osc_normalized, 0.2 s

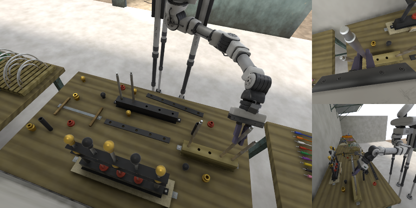R 906 411 1034, 70 0 -71, 0 -100 0, 12. Base. Camera 1247 164 1556, -61 -15 -78, -30 95 5

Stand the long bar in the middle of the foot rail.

[-0.002, 0.003, 0.143, 0.000, 0.000, 0.000, 1.00, 0.000, 0.000, 0.000]
